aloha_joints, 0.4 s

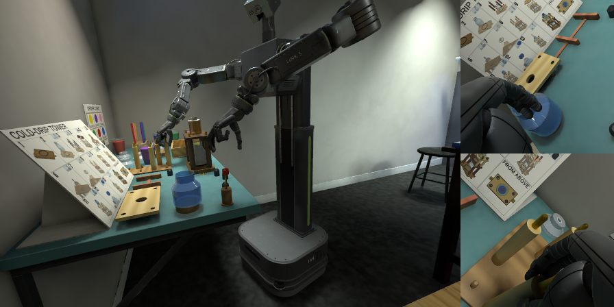R joints 90 43 -123 101 38 -53 96, 559 -208 855, 0 0 -100, 99 -17 0, 17, tips 13 23 105, 20 53 105, 5 53 106, -8 34 52, -17 33 47. L joints 100 71 -125 107 77 -28 13, 503 300 905, 0 0 -100, -87 50 0, 65, tips 13 0 105, 20 -78 105, 5 -78 105, -8 -34 55, -18 -33 50. Torso joints 747. Base. Camera 803 832 1032, -49 -84 -24, -85 52 -7
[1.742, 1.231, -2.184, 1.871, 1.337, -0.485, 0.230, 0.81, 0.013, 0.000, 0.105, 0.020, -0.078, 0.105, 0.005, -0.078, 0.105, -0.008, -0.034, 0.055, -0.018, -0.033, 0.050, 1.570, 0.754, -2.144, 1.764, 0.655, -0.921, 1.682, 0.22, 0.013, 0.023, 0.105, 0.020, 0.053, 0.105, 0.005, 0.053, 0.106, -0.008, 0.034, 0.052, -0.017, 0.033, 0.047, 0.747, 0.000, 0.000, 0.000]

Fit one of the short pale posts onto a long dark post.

[1.760, 1.233, -2.195, 1.875, 1.344, -0.488, 0.227, 0.81, 0.013, 0.000, 0.105, 0.020, -0.078, 0.105, 0.005, -0.078, 0.105, -0.008, -0.034, 0.056, -0.017, -0.033, 0.049, 1.811, 0.819, -2.145, 1.899, 0.886, -0.929, 1.444, 0.03, 0.014, 0.039, 0.100, 0.019, 0.046, 0.103, 0.005, 0.043, 0.102, -0.008, 0.034, 0.049, -0.017, 0.033, 0.044, 0.744, 0.000, 0.000, 0.000]
